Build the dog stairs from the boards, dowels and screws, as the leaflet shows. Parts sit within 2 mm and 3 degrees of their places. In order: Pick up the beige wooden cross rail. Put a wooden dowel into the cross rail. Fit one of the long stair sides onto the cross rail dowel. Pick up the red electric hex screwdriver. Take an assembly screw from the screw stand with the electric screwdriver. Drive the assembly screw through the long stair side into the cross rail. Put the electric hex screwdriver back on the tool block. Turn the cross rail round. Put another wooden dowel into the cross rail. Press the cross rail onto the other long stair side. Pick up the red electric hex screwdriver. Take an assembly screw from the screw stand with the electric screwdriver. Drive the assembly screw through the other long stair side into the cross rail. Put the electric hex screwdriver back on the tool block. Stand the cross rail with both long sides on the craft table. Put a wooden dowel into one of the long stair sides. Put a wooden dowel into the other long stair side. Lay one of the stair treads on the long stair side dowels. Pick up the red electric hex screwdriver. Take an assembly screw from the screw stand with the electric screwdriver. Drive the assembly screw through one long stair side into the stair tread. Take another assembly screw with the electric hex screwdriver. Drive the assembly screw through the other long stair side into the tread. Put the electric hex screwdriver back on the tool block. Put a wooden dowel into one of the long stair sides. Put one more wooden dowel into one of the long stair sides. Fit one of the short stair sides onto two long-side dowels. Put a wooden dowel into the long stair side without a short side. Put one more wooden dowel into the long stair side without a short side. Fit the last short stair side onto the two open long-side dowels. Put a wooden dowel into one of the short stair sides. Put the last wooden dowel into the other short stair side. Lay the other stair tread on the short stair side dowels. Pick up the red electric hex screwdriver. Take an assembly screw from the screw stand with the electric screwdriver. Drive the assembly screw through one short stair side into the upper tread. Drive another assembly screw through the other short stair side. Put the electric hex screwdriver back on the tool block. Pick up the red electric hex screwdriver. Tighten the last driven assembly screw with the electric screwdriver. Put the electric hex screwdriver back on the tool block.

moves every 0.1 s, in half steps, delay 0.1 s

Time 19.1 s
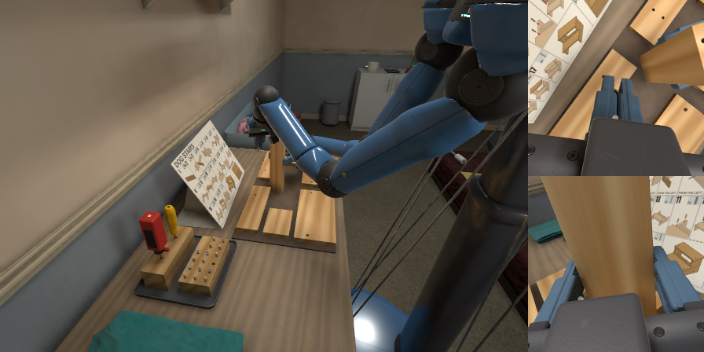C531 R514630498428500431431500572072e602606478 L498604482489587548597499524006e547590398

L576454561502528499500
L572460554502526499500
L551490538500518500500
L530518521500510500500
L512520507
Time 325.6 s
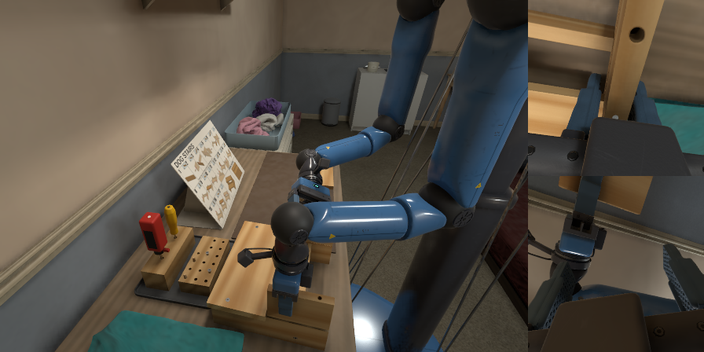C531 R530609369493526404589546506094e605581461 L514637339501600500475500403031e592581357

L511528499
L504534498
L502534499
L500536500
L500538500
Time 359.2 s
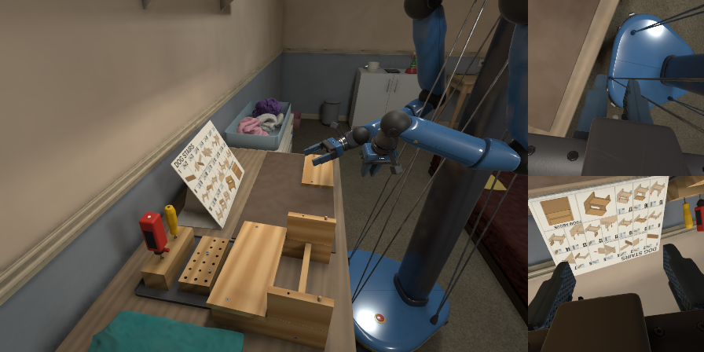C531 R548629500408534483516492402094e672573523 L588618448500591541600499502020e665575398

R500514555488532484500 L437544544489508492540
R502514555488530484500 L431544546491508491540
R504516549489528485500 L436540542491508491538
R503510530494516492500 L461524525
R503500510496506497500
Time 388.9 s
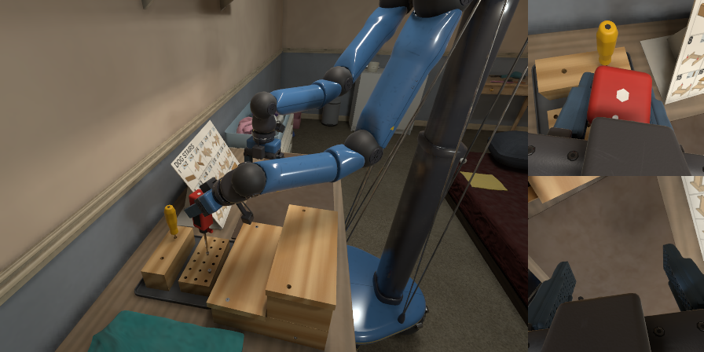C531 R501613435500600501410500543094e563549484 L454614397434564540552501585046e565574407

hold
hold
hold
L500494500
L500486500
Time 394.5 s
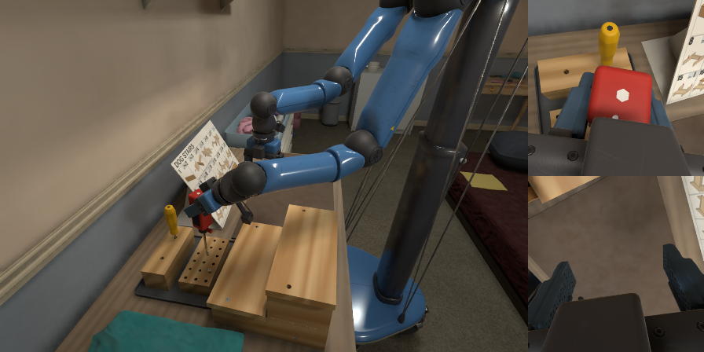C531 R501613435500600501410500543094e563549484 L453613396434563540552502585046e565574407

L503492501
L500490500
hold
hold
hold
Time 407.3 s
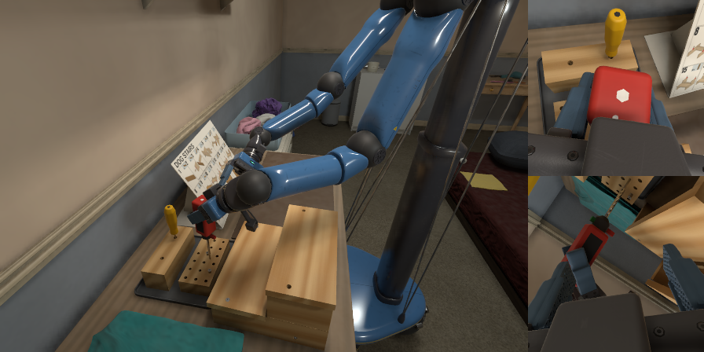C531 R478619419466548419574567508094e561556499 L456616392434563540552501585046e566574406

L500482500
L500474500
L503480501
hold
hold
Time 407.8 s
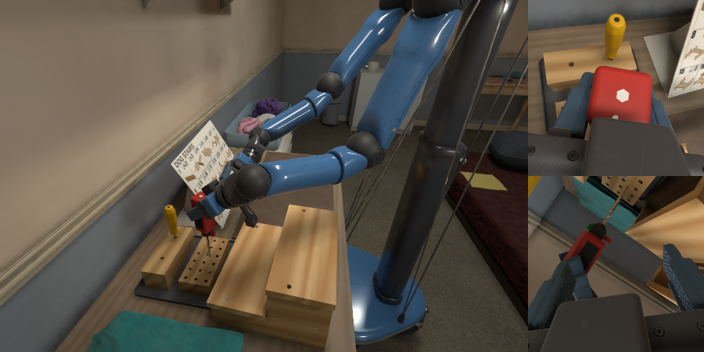C531 R477620418466548419574566508094e561556499 L456612393434564540552500585046e566575406

hold
hold
hold
L500498500
hold
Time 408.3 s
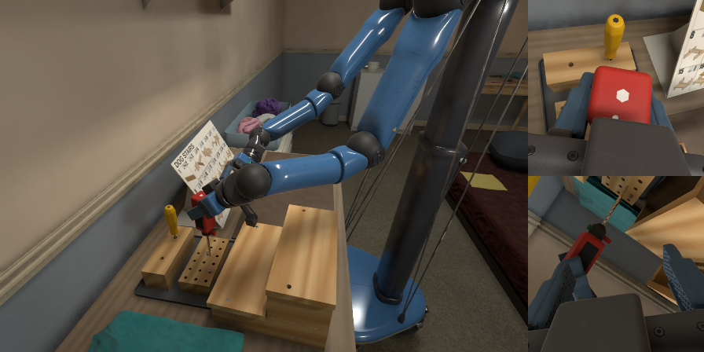C531 R477620418466548419574566508094e561556499 L456612393434564540552500585046e566575406

hold
hold
L500498500
hold
L499498503
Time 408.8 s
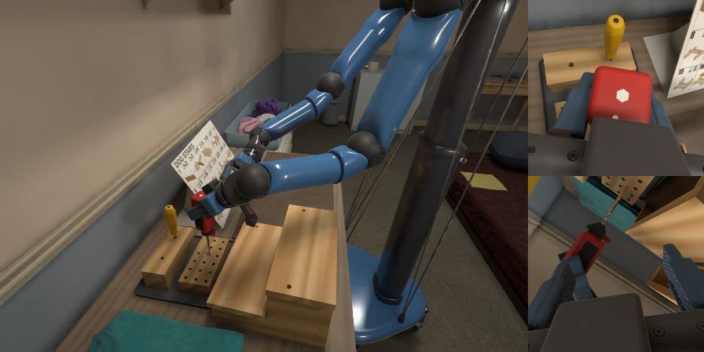C531 R477620418466548419574566508094e561556499 L456612393434564540552500585046e566575406

L497498508
L496498511
L494498512
L494498510
L494500510
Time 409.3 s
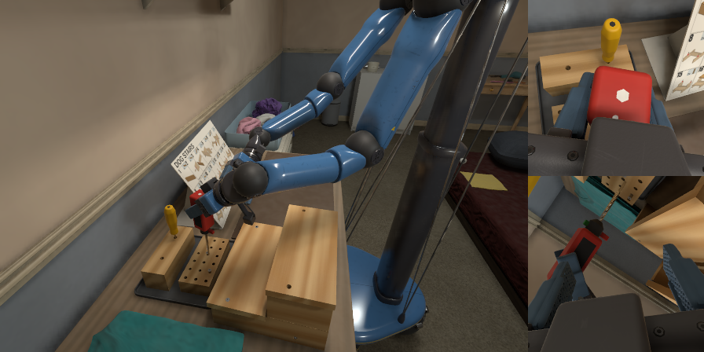C531 R477620418466548419574566508094e561556499 L454613395434564540553500585046e565574406

L494500510
L497502508
L498504505
L501508502
L503510501
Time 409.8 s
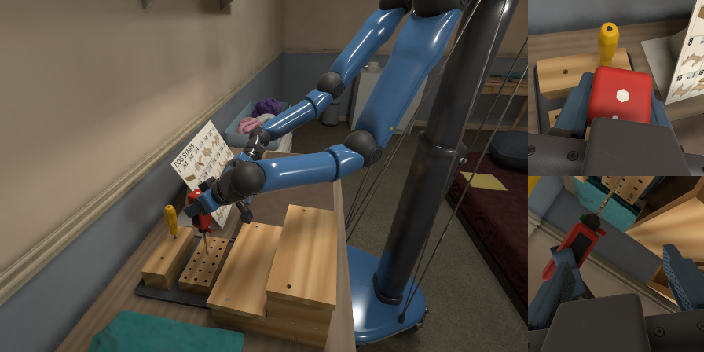C531 R478619418466548419574567508094e561556499 L453613397434564540552501585046e564574407

hold
hold
hold
hold
hold
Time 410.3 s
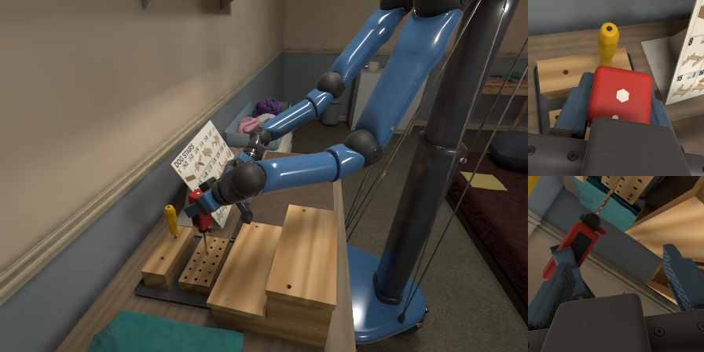C531 R478619418466548419574567508094e561556499 L453613397434563540552501585046e564574407

L503502501
L503492501
L500482500
L500478500
L501482502
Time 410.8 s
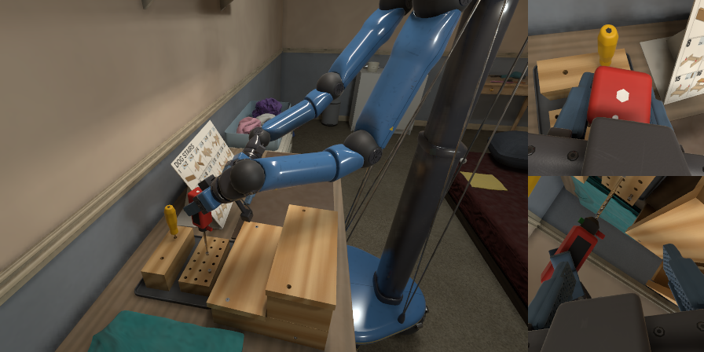C531 R477620418466548419574566508094e561556499 L453612397434564540552500585046e565574407

hold
hold
L502498499
hold
L499506498
L499514498
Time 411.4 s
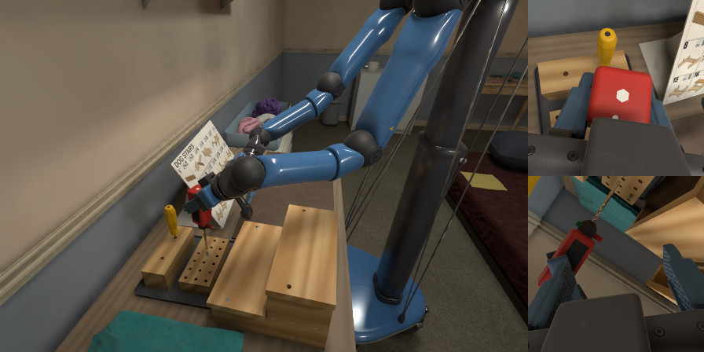C531 R477620418466548419574566508094e561556499 L453611397434564540552500585046e564574407

L500514500
L502510499
L503508501
L503510501
hold
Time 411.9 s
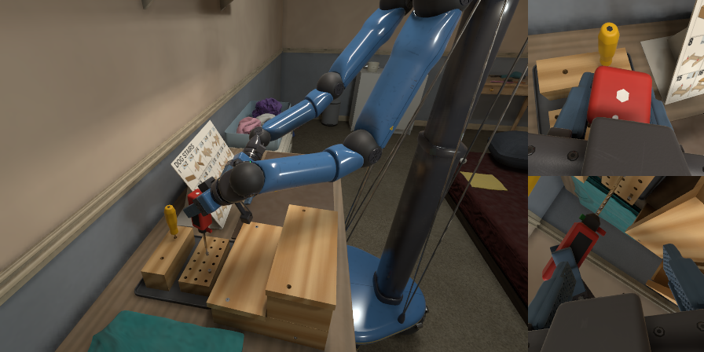C531 R478619418466548419574567508094e561556499 L453614397434564540552500585046e564574407

hold
hold
hold
hold
hold
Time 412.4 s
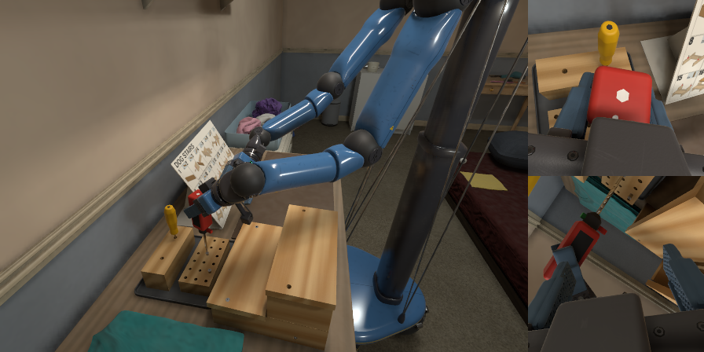C531 R478620418466548419574567508094e561556499 L453614397434564540552500585046e564574407

hold
hold
hold
hold
hold
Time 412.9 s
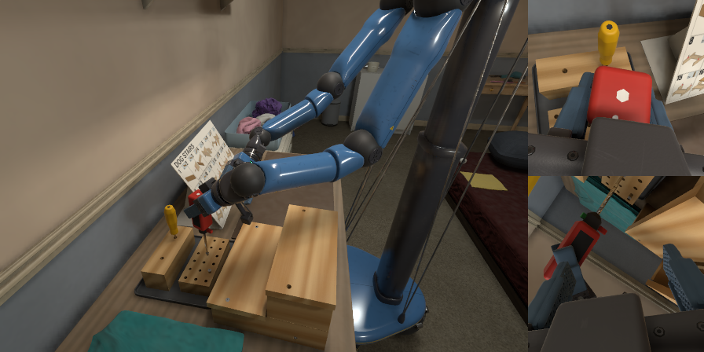C531 R478619418466548419574567508094e561556499 L453614397434564540552500585046e564574407

hold
hold
hold
hold
hold
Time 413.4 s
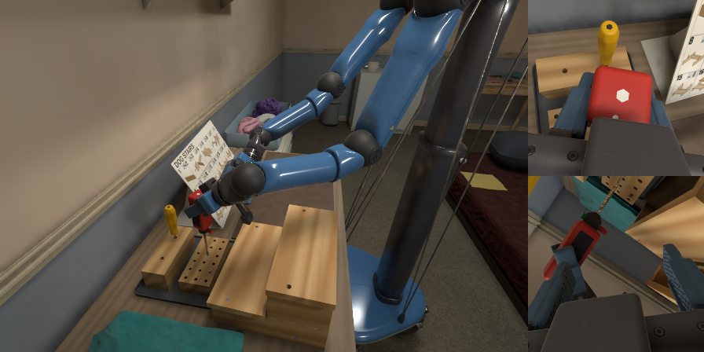C531 R478619418466548419574567508094e561556499 L453614397434564540552500585046e564574407

hold
hold
hold
hold
hold
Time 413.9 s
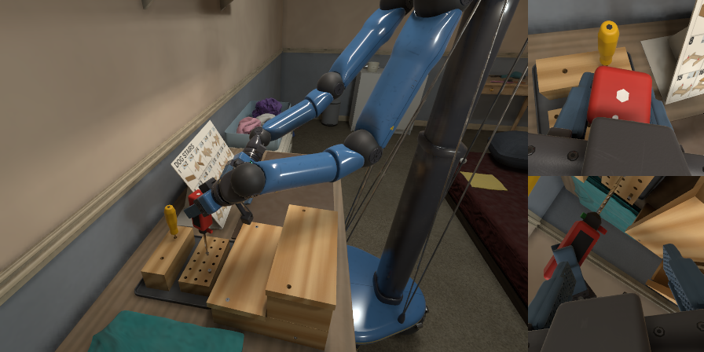C531 R478619418466548419574567508094e561556499 L453614397434564540552500585046e564574407

hold
hold
hold
hold
hold
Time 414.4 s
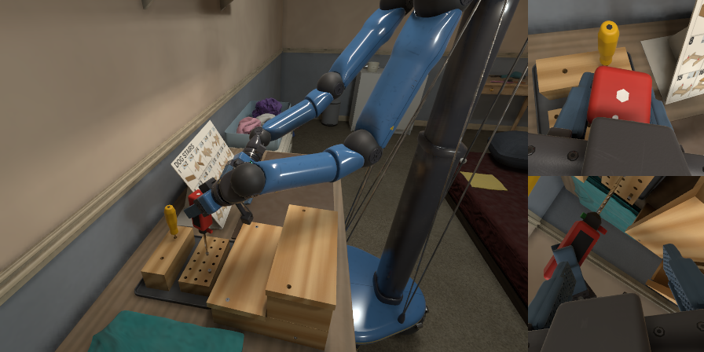C531 R478619418466548419574567508094e561556499 L453614397434564540552500585046e564574407

hold
L500496500
L500488500
L497478499
L497472499
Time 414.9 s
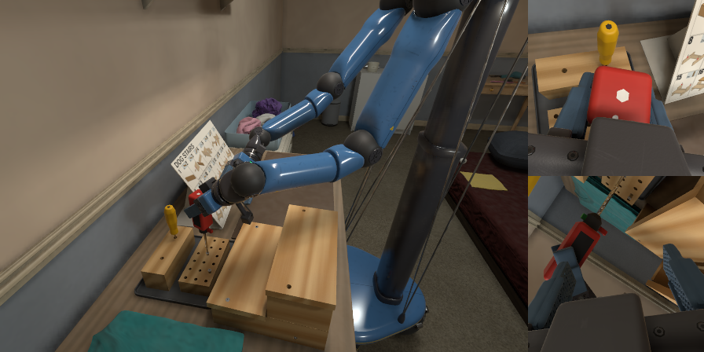C531 R477620418466548419574566508094e561556499 L453613397434564540552500585046e564574407

L500468500
L503464501
L503462501
L500464500
L500464500
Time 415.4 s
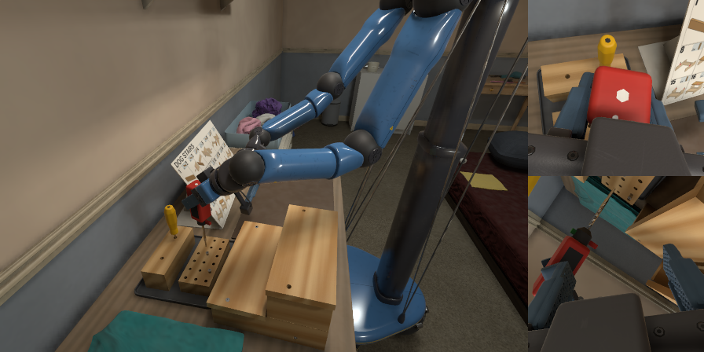C531 R477620418466548419574567508094e561556499 L453606397434564540552500585046e564574407

L500466500
L502478499
L503490501
hold
hold
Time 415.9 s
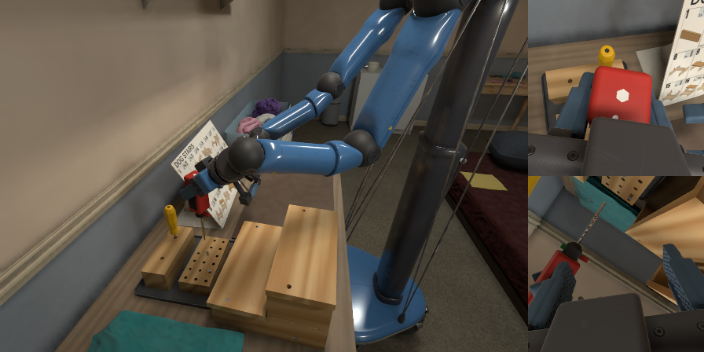C531 R477620418466548419574566508094e561556499 L453599397434564540552500585046e563574406

L500498500
hold
R493486499499500503500 L500488500
R479466497498500510500 L500472500501500502500
R467446496498500514500 L492454497500500504500
R461432497497500517500 L480442494496498511500
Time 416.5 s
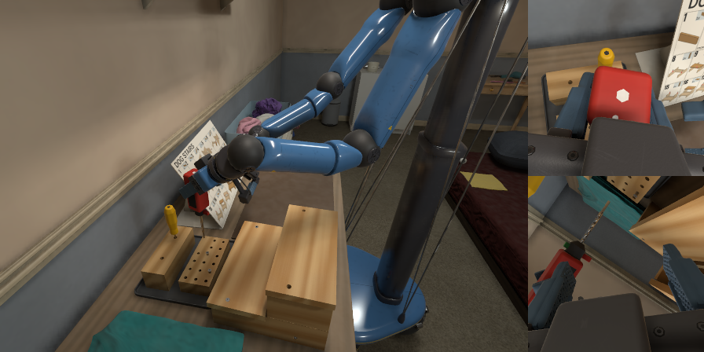C531 R474615418464545419571570507094e561556499 L453596396434563540552501585046e562573406

R461432497498500519500 L474442492495498513500
R468442498499502516500 L477448493497498512500
R479460499498502510500 L484464494
R493482499498500505500 L495484498500500504500
hold
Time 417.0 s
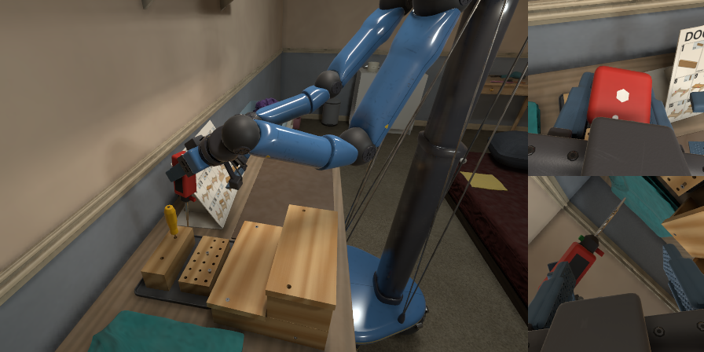C531 R466601417458539418562578506094e560555499 L447584395428558538551507586046e559572405

hold
L502496499
hold
hold
L503496501
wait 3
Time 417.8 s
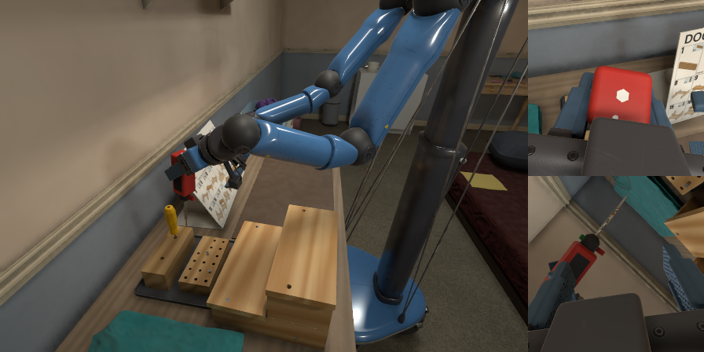C531 R466601417457538418561579505094e559555499 L447583395428558538551508586046e559572405

B498504505
B495511513
B491520521
B487527529
B484532536
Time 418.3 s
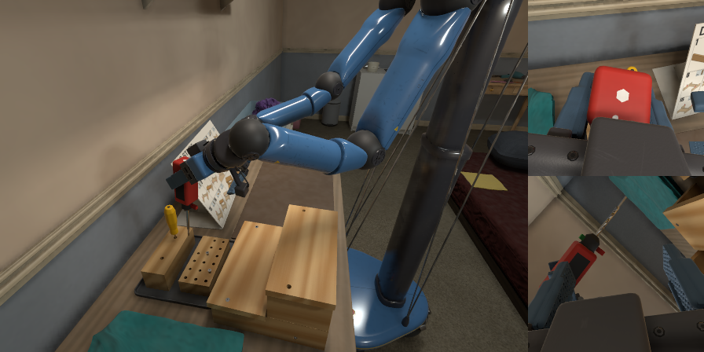C531 R470600404462538416561579508094e560555492 L452583381426558534547508588046e563572397

B482535540
B481537542
B481537542
B482534540
B484531536
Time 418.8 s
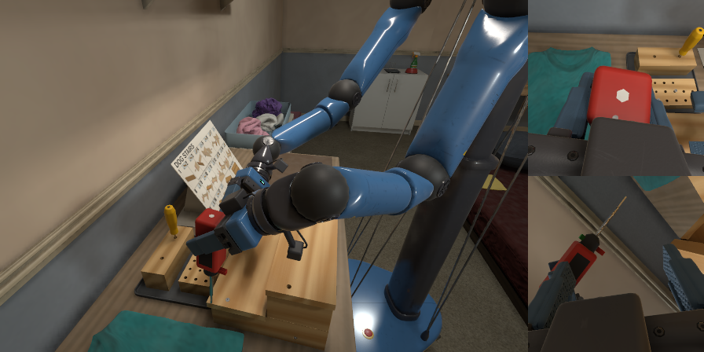C531 R489601358475539411559579518094e564555461 L475584332421557523533507594046e581572368

R500498504 B487526530
B491519522
B495511514
hold
hold
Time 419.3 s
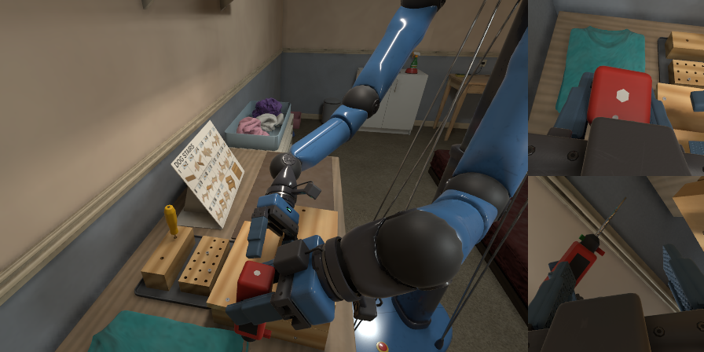C531 R503601334483539410557579523094e569554441 L492584308420557516524507597046e596572350

R491498518502496508460 B500500500
R489500523507490519460
R491504522510486526460
R490508525512484530500
R488510530515482531500
